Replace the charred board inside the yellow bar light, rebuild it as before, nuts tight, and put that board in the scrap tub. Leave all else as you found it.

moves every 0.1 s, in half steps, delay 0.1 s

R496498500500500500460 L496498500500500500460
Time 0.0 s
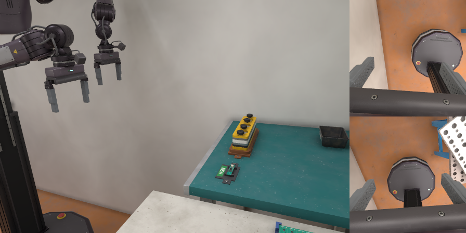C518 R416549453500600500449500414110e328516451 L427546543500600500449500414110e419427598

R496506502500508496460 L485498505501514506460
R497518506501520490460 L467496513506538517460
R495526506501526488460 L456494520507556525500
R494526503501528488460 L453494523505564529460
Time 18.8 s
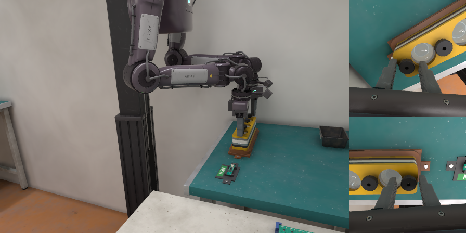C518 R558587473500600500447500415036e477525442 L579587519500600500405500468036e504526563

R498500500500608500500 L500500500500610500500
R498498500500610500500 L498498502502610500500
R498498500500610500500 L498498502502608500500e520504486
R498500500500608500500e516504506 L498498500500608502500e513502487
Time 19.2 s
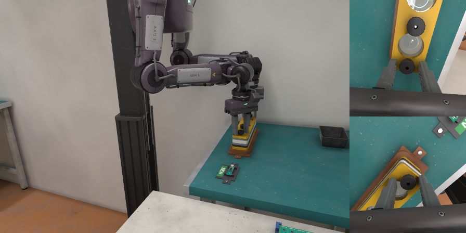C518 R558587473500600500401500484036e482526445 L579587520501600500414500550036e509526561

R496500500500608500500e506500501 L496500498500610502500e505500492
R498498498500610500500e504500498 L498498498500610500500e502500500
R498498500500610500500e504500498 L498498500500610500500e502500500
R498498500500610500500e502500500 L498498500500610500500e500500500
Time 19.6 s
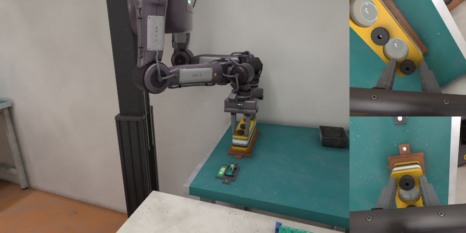C518 R558587473500600500422500563036e483526445 L579587519500600500481500598036e510526560

R498500500500610500500e500500500 L498500500500610500500e502500502
R498500500500610500500e502500502 L498500500500610500500e502500502
R498498500500602500479e504500502 L498498500500602500479
R500498500500562500500 L498498500500562500500e506500499
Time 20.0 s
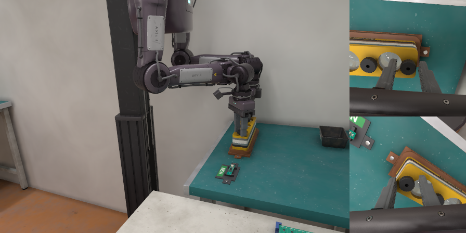C518 R558587473500600500494500600036e483526446 L579587519500600500559500580036e511526560

R500500500500520500500 L500498500500520500500
R498500500
hold
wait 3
R496500502500452500500 L496498498500452500500
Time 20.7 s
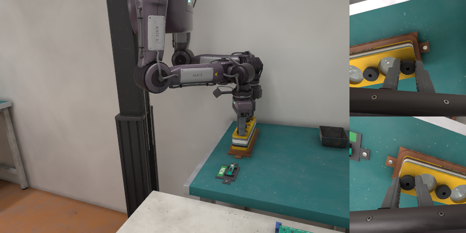C518 R558587473500600500504500600023e483526446 L579587519500600500567500575024e510526560

R496500502500404500500 L496498498500404498500
R496500502500390500500 L496498500500390498500
R496500502500390500500 L496498500500390500500
R498500500500390500500 L498498500500390500500
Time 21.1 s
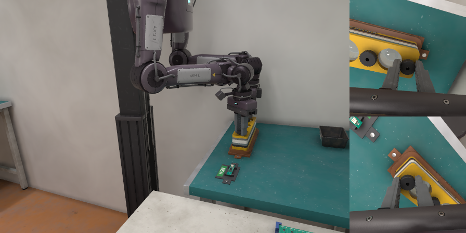C518 R558587473500600500440500580023e479525443 L579587519500600500506500600024e506526562

R498500500500388500500 L498498500500388500500
R498500500500390500500 L496498500500388500500
R498500500500392500500 L496498500500388500500
R498500500502392500500 L496498500500388500500
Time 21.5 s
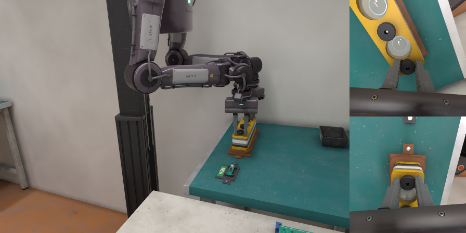C518 R558587473500600500400500507023e476525441 L579587519500600500429500570024e502525563

R498500500502390500500 L496498500500388500500
R500500500500390500500 L496498500500390500500
R500500500500390498500 L496498500500388500500
R498500500500392500500 L496498500500388500500
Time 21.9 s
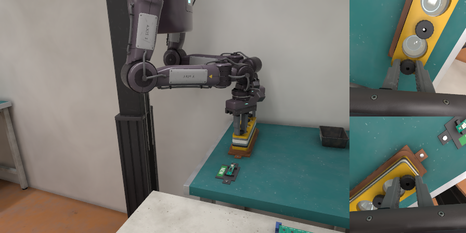C518 R558587473500600500429500429023e474524441 L579587519500600500400500493024e501525564

R500500500500392500500 L496498500500390500500
R500500500500392500500 L496498500500390500500
R500500502500390500500 L494498499500388500500
R500500502502390500500 L494498499500388500500
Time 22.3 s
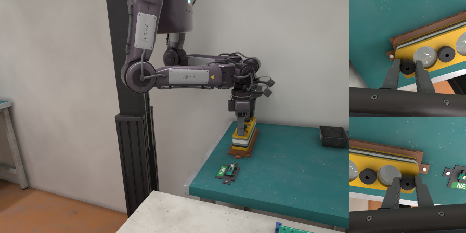C518 R558587473500600500505500400023e474524442 L579587519500600500440500420024e501525565

R500500502502390500500 L494498499500388500500
R500500504502390500500 L494498499500388500500
R500500504502392500500e523506510 L494498497500390500500
R500500504502390500500 L494498497500390502500
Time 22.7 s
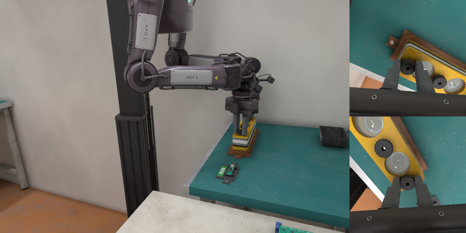C518 R558587472500600500579500438023e477525443 L579587520501600500521500402024e504526564

R500500504502390500500 L494498497500388502500e526504483
R498500504502390500500 L494498497500388500500
R498500504502390500500 L494498497498390500500
R498500504500390500500e522504504 L494498497498388500500e514502483
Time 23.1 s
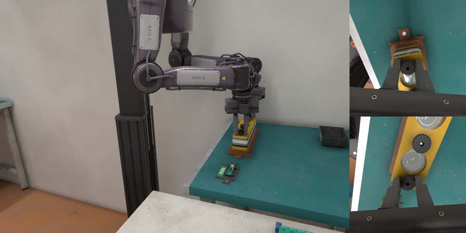C518 R558587472500600500598500519023e482526445 L579587520500600500587500451024e508526560

R498500504500390500500e514502505 L496498498498388500500e509502491
R498500504500390500500e506500503 L496498498498388500500e503500494
R498500504500390500500e502500502 L496498498498390500500e498500496
R498500504502392500500e502500504 L496498498498390500500e498500496
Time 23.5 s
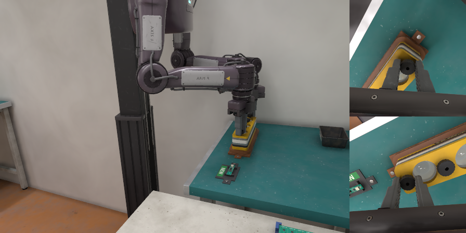C518 R558587473500600500551500586023e483526445 L579587520500600500594500533024e509527560

R498500502502390502500e504500504 L496498498500388500500e500498496
R498500502500390502500e502498504 L496498498500388500500e500498496
R496500502500398500513e502500502 L496498498500396500512e500500496
R496500502502438500500 L496498498500436500500
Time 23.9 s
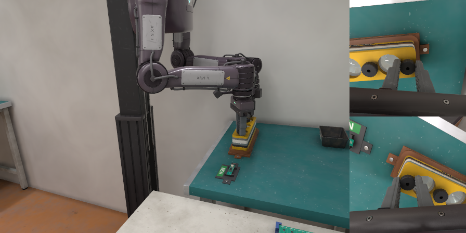C518 R558587473500600500470500595023e483526445 L579587520500600500538500592024e509526560

R496500500500480500500 L496498498500478500500
hold
hold
hold
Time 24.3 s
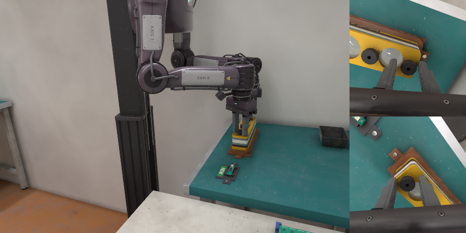C518 R558587473500600500453500588036e483526444 L579587519500600500520500598036e510526559

R500498502502508500500 L500500502500508500500
R500498502500548500500 L500500502500548500500
R498500500500590500500 L498498502500588500500
R496500500500606500500 L498498502500606500500
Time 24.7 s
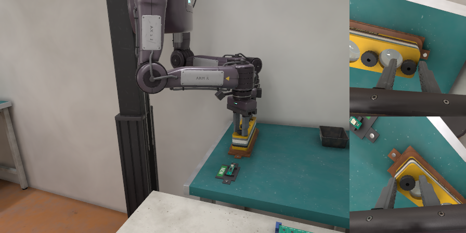C518 R558587473500600500477500597036e481526445 L579587519499600500544500590036e508526561

R498498502500608500500 L498498500498610500500
R500498502500610500500 L498498500498610500500
R500500500498610500500 L498500500500608498500
R498500500498608500500 L500500500500608498500
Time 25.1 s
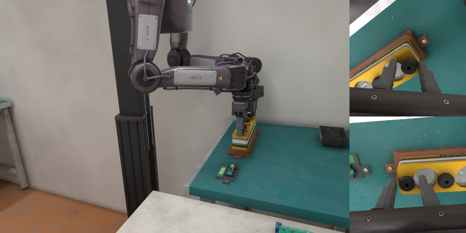C518 R558587473499600500558500582036e477525444 L579587519500600500597500526036e504526564

R498498500500608498500 L498500500500610500500
R498498500500610498500 L498498500500610500500
R498500500500610500500 L498498500500608500500
R498500500500608500500 L498500502500608502500
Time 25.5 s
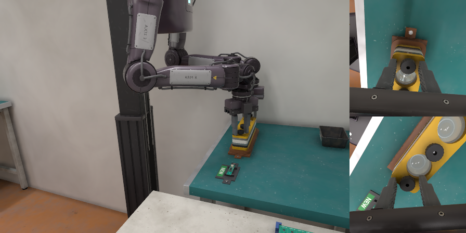C518 R558587473500600500599500510036e474524443 L579587519500600501583500444036e502525566

R498498500498608500500 L498500500500608502500
R498498500498608500500 L498498500498610500500
R500500500500610500500 L498498500498610500500
R500500500500610500500 L498498500500608500500
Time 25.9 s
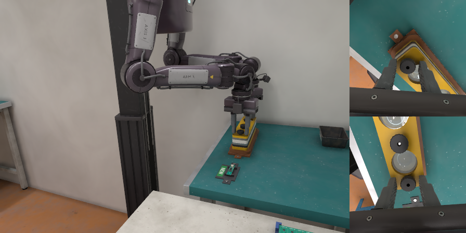C518 R558587473500600500574500432036e474524442 L579587519500600500513500401036e501525565

R498498502500610500500 L500498500500610500500
R498498502500610500500 L500500500500610500500
R498500500500608500500 L498500500500608500500
R498500500500608500500 L498498500500610500500
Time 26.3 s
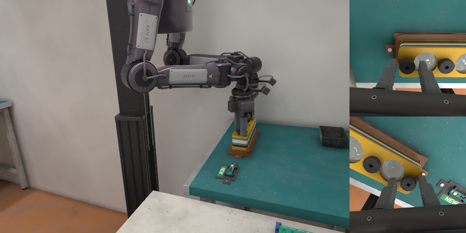C518 R558587473500600500497500400036e475525442 L579587519500600500434500425036e502525564

R500498500500608500500e525506507 L498498500500610500500e522504486
R500498500498610500500 L498500500500608500500
R498500500498610500500 L500500502500608500500
R498500498500610500500 L498500500500610500500
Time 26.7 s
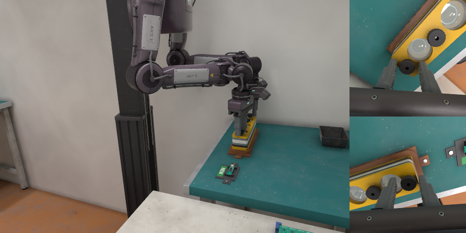C518 R558587473500600500423500436036e480526443 L579587519500600500400500499036e506526562

R498498500500610500500 L496498500500610500500
R496498502500608500500e515502508 L496498500500610500500e517500492
R498500500500608500500e504500502 L498498500500610500500e507500495
R498500498500610500500e502500500 L498500500502608500500e502500496
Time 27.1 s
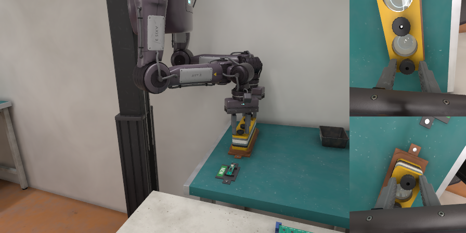C518 R558587473500600500401500515036e483526445 L579587519500600500434500575036e510526560

R498498498500610500500e502500500 L498498500502608500500e502500498
R498498500500610500500e502500500 L498498500500610500500e502500498
R498498500500610500500e502500500 L498498500500610500500e502500500
R498500500500610500500e502500502 L498500500500610500500e502500500
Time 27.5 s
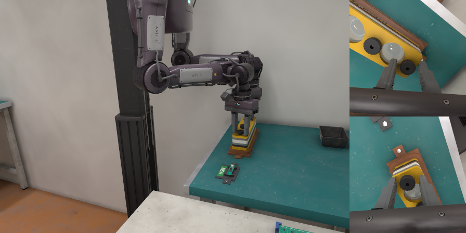C518 R558587473500600500446500584036e483526445 L579587519500600500512500599036e510526560

R498500500500602500479e502500502 L498500500500602500479e502500500
R498498500500562500500 L498498500500562500500
R498498500500520500500 L498498500500522500500
hold
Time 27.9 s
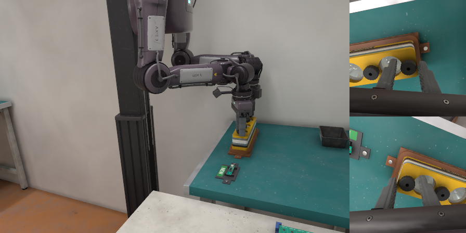C518 R558587473500600500503500600036e483526445 L579587519500600500566500575036e510527560

hold
hold
hold
hold
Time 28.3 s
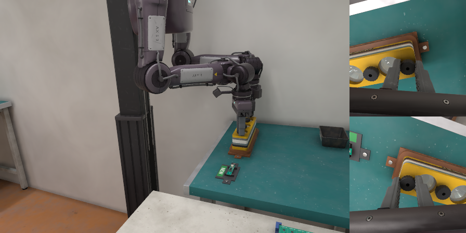C518 R558587473500600500503500600024e483526445 L579587520500600500567500575023e510527560

R498500502500452500500 L496498498498452500500
R498498502500406500500 L496498498498404500500
R498498502500392500500 L496498498500390500500
R498500502500390500500 L496498498500388500500
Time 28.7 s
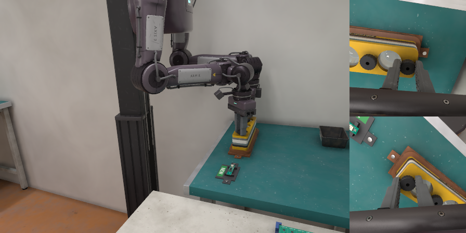C518 R558587473500600500449500586024e480526443 L579587520500600500516500599023e507526561

R498498500500390500500 L496498498500388500500
R498498500500390500500 L496498498500390500500
R498500500500390500500 L496498498500388500500
R498500500502392500500 L496498498500388500500
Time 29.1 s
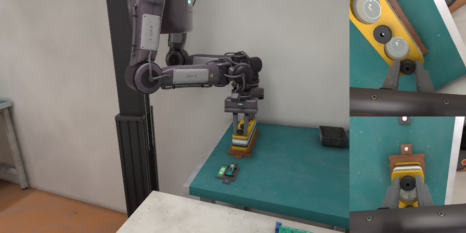C518 R558587473500600500402500518024e477525441 L579587519500600500437500577023e503526563

R498498500502392500500 L496498500500388500500
R498498502500390500500 L496498500500388500500
R498500500500390500500 L496498500500388500500
R498500500500392500500 L496498500500388500500
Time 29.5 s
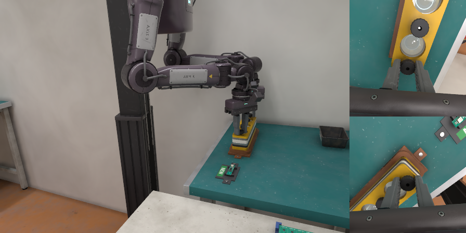C518 R558587473500600500422500438024e474525441 L579587519500600500400500504023e501525564

R498498500500390500500 L496498500500386500500
R498498500500390500500 L496498500500388500500
R498500500500390500500 L496498500500388500500
R498500500500392500500 L494498499500388500500
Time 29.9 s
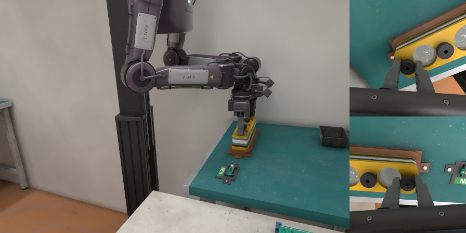C518 R558587473500600500496500400024e473524442 L579587519500600500432500427023e501525565

R498500502500392500500 L494498499500388500500
R500500502500390500500 L494498499500388500500
R500500502500390500500 L494498497500388500500
R498500502500392500500e525504513 L494498497500388500500
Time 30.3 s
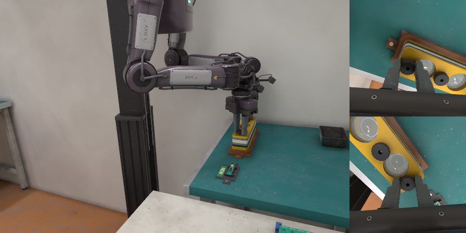C518 R558587473500600500572500431024e475525443 L579587520500600500510500400023e503526564

R498500502500390500500 L494498497500388500500e526502487
R500500502500390500500 L494498497500390502500
R498500502500390500500 L494498497500388502500
R498500502500392500500 L494498497500388500500
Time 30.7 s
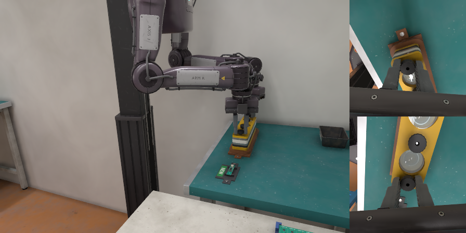C518 R558587473500600500600500508024e481526444 L579587520500600500581500441023e508526562

R498500502500390500500e517502508 L494498497498388500500e512502485
R498500502500390500500e506500505 L494498497498388500500e503500490
R498500502500390500500e504500504 L494498497498386500500e499500494
R498500502500392500500e504500504 L496498498498388500500e496500496
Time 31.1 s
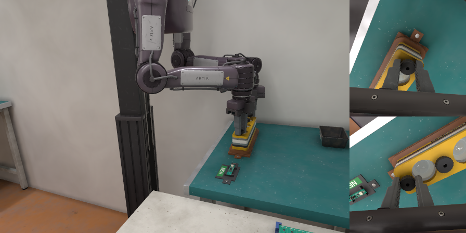C518 R558587473500600500560500580024e483526445 L579587520500600500597500523023e510526560

R498500502500390500500e504500504 L496498498498388500500e498500496
R498500502500390500500e504500502 L496498498500388500500e500498496
R498500502500390500500e502498502 L496498498500388500500e500498498
R498500502500398500512e502500502 L496498498500396500513e498500498
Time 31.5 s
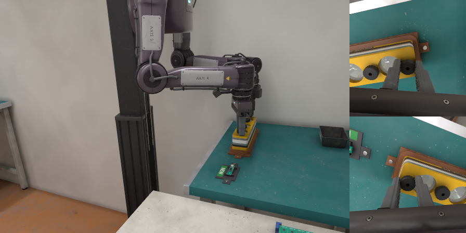C518 R558587473500600500479500598024e483526445 L579587520500600500547500588023e509526560

R498500502500436500500 L496498498500436500500
L496498498500478500500
hold
hold
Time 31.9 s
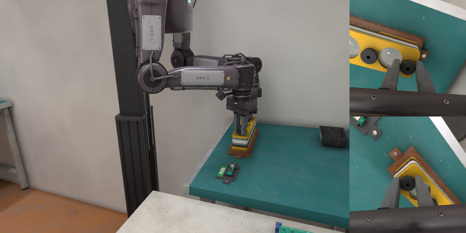C518 R558587473500600500452500588032e483526445 L579587519500600500521500598036e510526560

hold
R500498500500508500500 L500500502500506500500
R500498500500548500500 L500500502500546500500
R498498500500590500500 L498498500500588500500
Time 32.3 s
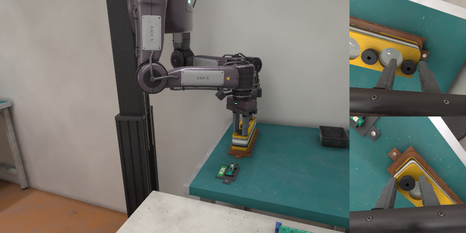C518 R558587473500600500467500595036e482526445 L579587519500600500535500594036e509526561

R496498500500606500500 L496498500500606500500
R498500500498610500500 L496498502498610500500
R498500500498610500500 L498500502498610500500
R498498500500608500500 L500500500500608500500
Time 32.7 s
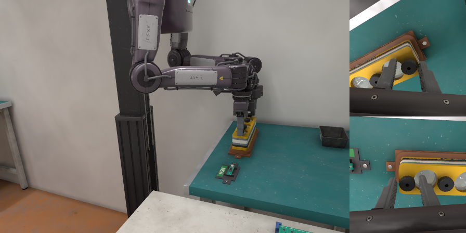C518 R558587473500600500549500587036e477525444 L579587519500600500593500536036e505526563

R498498500500608498500 L500498500500610498500
R500500500498608498500 L498498500498610500500
R498500500500610500500 L498498500500608500500
R498498502500610500500 L498500500500608500500
